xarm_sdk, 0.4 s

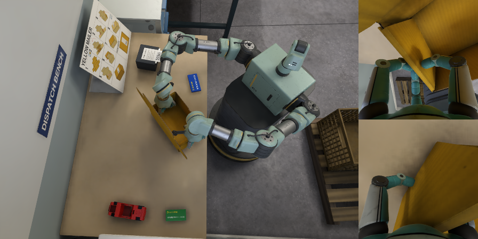R 540 -270 10, 1 -1 -100, 6 100 -1, 6, tips 0 -16 131, 11 6 129, -1 5 130. L 542 -27 73, 2 -1 -100, -4 -100 1, 12, tips 0 16 127, 7 -12 128, -6 -12 128. Base. Camera 816 203 1278, -22 -27 -94, -80 61 1
right.set_servo_cartesian([540.4, -269.8, 10.4, -179.3, 0.5, 176.6])
right.set_gripper_position(38)
right.move_thumb(0.0, -16.0, 130.8)
right.move_index(10.9, 5.6, 129.1)
right.move_middle(-0.8, 5.2, 129.7)
left.set_servo_cartesian([541.7, -26.6, 73.2, 179.4, -1.0, -2.5])
left.set_gripper_position(75)
left.move_thumb(0.0, 15.8, 126.6)
left.move_index(6.5, -11.8, 128.4)
left.move_middle(-6.4, -11.8, 127.9)
base.move(0.0, 0.0, 0.0)

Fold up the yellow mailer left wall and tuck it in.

right.set_servo_cartesian([539.5, -270.2, -2.0, -178.8, -0.1, 176.4])
right.set_gripper_position(0)
right.move_thumb(0.0, -4.2, 123.7)
right.move_index(-1.0, 0.0, 119.7)
right.move_middle(10.9, -6.5, 117.3)
left.set_servo_cartesian([541.0, -25.8, 46.5, 180.0, -0.1, -2.9])
left.set_gripper_position(0)
left.move_thumb(0.0, 5.4, 124.8)
left.move_index(-1.9, 1.4, 120.1)
left.move_middle(2.8, 1.4, 119.7)
base.move(0.0, 0.1, 0.0)
